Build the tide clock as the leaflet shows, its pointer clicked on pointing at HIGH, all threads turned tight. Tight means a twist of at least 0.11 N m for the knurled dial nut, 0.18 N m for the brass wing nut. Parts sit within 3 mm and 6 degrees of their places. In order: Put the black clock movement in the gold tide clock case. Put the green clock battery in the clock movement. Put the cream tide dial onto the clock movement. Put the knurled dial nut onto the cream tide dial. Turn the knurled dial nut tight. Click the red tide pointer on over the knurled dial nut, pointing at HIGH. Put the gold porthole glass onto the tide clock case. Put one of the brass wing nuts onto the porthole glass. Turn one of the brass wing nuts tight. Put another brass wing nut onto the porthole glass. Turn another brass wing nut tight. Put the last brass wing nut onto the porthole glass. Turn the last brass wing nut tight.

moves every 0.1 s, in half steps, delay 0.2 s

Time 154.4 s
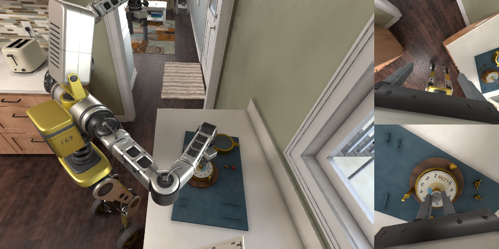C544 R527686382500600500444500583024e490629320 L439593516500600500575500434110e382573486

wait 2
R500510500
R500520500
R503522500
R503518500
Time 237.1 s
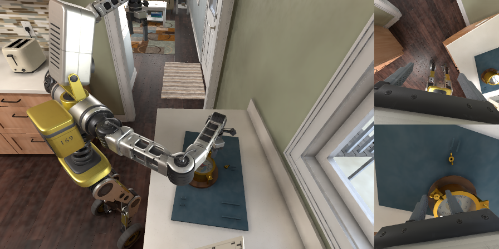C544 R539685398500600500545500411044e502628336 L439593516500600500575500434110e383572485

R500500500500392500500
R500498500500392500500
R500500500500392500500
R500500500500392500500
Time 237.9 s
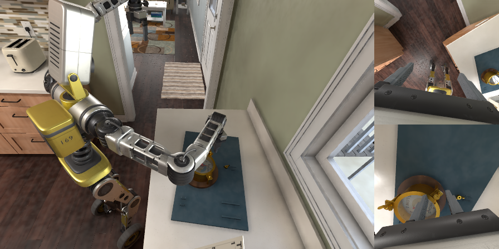C544 R538685398500600500588500548044e502627336 L439593516500600500575500434110e382572485

R500500500500392500500
R500500500500394500500
R500500500500392500500
R500500500500392500500
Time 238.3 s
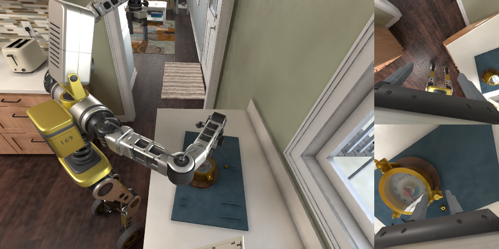C544 R539685398500600500527500596044e502627336 L439593516500600500575500434110e382572485

R500500500500392500500
R500500500500400500500
R500500500500436500500
R500500500500476500500
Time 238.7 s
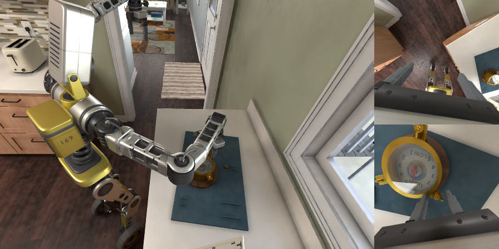C544 R538685398500600500450500587044e502627336 L439593516500600500575500434110e382572485

hold
R500500500500500500463
hold
hold
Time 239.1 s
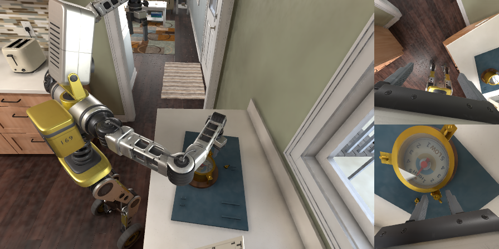C544 R538685398500600500428500569044e502628336 L439593516500600500575500434110e382572485

hold
hold
hold
R500500500500546500500
R500500500500592500500
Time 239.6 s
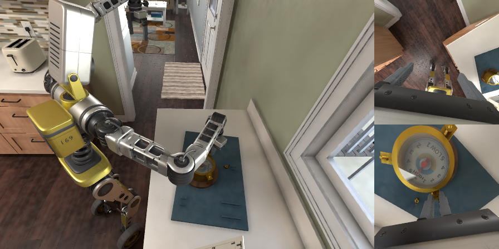C544 R539685398500600500428500569013e502628336 L439593516500600500575500434110e382572485

R500500500500610500500
R500500500500610500500
R500500500500610500500
R500500500500610500500
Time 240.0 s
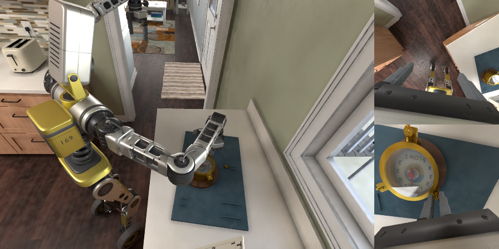C544 R539685398500600500482500598013e502628336 L439593516500600500575500434110e382572485

R500500500500610500500
R500500500500610500500
R500500500500610500500
R500500500500610500500
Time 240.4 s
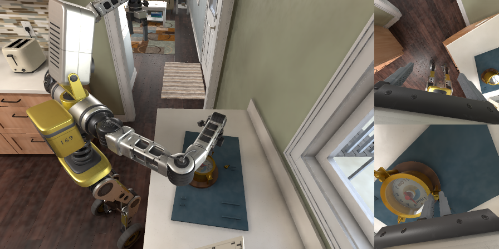C544 R539685398500600500559500581013e502628336 L439593516500600500575500434110e382572485

R500500500500610500500e501496499
R500500500500610500500
R500500500500610500500
R499500499500610500500
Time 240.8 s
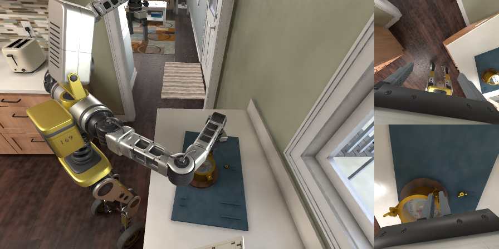C544 R539685398500600500599500512013e502628336 L439593516500600500575500434110e382572486

R499500499500610500500
R499500499500610500500
R499500499500610500500
R499500499500610500500e501494501 Le500502500
